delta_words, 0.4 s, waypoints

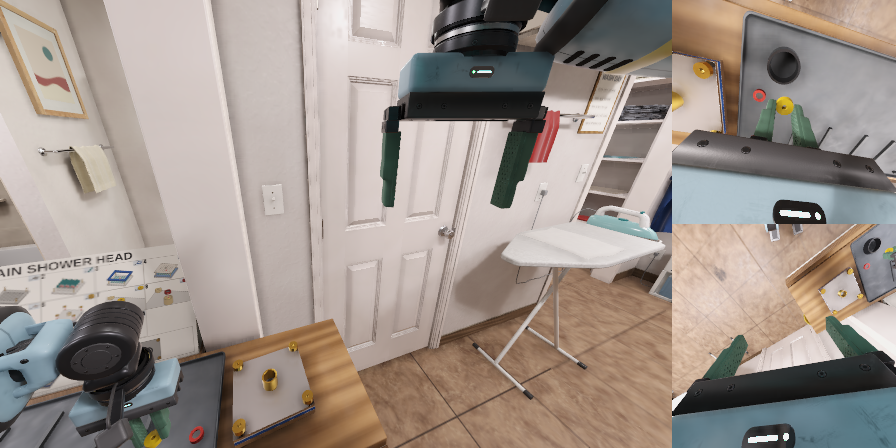R 117 59 235, 0 100 0, -100 0 3, 110. L -302 453 218, 0 100 0, -93 -1 -37, 23. Base. Camera 546, 0 36 93, 100 0 0

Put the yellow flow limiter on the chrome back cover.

R right 0 L right 110 up 2 away 87 ccw 1 close 22 B500500500
